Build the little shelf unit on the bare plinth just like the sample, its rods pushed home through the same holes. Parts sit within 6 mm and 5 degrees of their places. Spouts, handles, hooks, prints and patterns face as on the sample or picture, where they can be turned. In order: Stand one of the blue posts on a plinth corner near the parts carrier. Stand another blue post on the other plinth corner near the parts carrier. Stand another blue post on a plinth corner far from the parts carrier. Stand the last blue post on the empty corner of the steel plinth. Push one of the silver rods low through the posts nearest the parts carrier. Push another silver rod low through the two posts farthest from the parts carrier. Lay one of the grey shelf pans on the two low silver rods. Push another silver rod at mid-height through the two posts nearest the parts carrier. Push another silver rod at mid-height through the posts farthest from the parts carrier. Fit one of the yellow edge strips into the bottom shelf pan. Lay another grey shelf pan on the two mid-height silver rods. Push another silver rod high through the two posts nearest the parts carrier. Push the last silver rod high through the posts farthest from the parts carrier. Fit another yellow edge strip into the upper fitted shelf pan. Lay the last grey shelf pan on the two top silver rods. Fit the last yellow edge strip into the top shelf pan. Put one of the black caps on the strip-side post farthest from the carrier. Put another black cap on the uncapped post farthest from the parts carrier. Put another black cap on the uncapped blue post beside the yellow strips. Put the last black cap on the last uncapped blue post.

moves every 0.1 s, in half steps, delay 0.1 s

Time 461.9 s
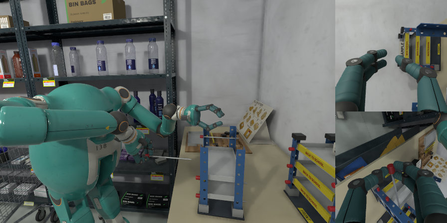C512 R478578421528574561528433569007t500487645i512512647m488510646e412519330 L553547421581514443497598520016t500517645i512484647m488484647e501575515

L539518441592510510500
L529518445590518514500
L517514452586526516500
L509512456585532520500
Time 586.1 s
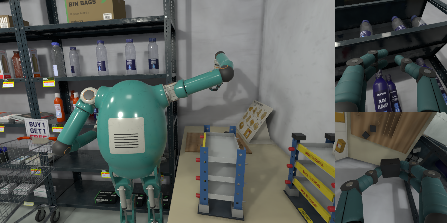C512 R587532600489596525405497469029t500475645i512522647m488522646e583504517 L387553595526417550596527494013t500515645i512485646m488485646e349598495

hold
hold
B498500495
B494501486
B489503476
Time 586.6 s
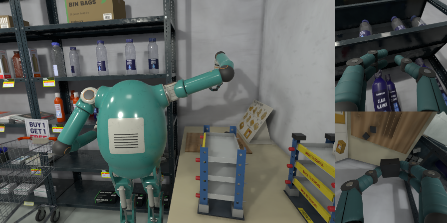C512 R588533597489596525404497471029t500475645i512522647m488522646e583504513 L389553595527417549596527492013t500515645i512485646m488485646e349598496

B485504467
B481505458
B478506449
B475506442
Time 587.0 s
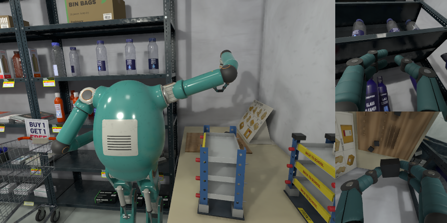C512 R594532572493596526401497483029t500475645i512522647m488522646e578504489 L395553594533417546594527481013t500515645i512485646m488485646e344598501

B472507436
B470508431
B468509426
B467510422
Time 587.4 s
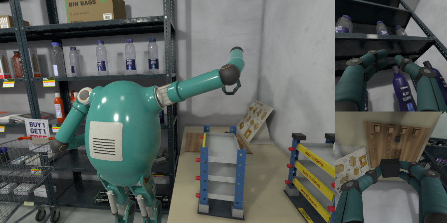C512 R597532527498596527400497504029t500475645i512522647m488522646e564504450 L407553591542417538588527462013t500515645i512485646m488485646e337598510

B466510420
B465510419
B465510420
B466510422
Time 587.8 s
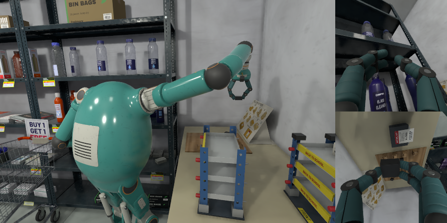C512 R588532476505596527404497528029t500475645i512522647m488522646e538504409 L419553584549417527577527442013t500515645i512485646m488485646e332598522

B467510424
B469509428
B471508432
R500500502 B474507440
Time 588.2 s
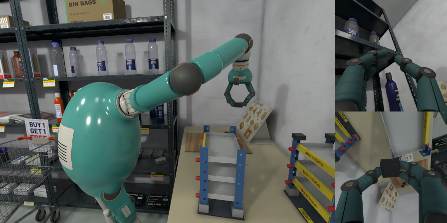C512 R570532434511596525412497548029t500475645i512522647m488522646e506504379 L429553575554417515562527426013t500515645i512485646m488485646e330598534

B477506446
B481505454
B484504463
B488503473
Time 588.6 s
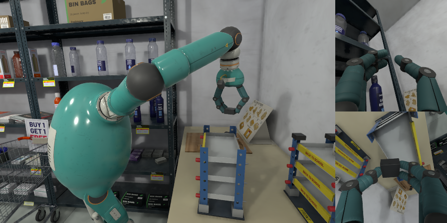C512 R553532409514596523420497560029t500475645i512522647m488522646e483504364 L434553569556417507551527418013t500515645i512485646m488485646e330598543

B492502482
hold
hold
hold
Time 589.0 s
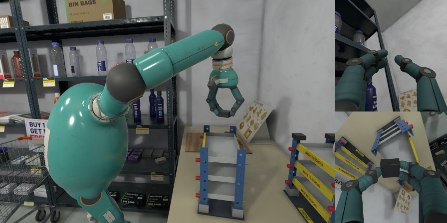C512 R549532404515596523422497563029t500475645i512522647m488522646e477504361 L435553567556417506548527416013t500515645i512485646m488485646e331598544

hold
hold
R490508506500494500500
R482520516500484500500
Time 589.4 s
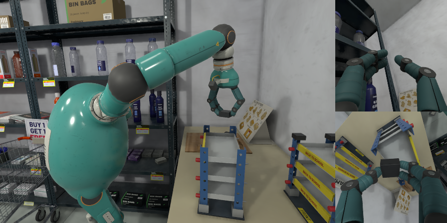C512 R548533404514596523421497561029t500475645i512522647m488522646e477504361 L435553567556417506548527417013t500515645i512485646m488485646e331598544

R473534527500474500500
R461546535500466500500
R455554539500460500500
R453558541502458500500
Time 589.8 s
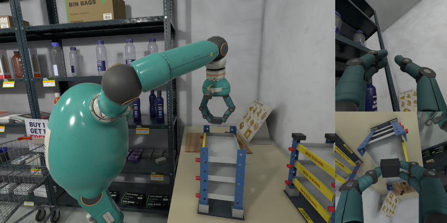C512 R540542411508596525409497541029t500475645i512522647m488522646e473505359 L435553567556417506548527416013t500515645i512485646m488485646e331598544

R461560529502466500500t500520493
R472556511500478500500
R484544496500488502500
R494532492
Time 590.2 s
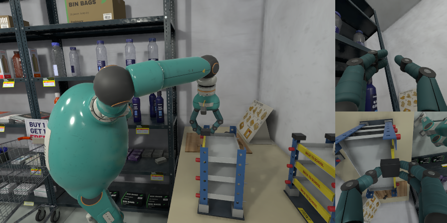C512 R534554414503596527403497523029t500475645i512522647m488522646e469506357 L435553567556417506548527416013t500515645i512485646m488485646e331598544

R500516494
hold
hold
R492504486506500490500
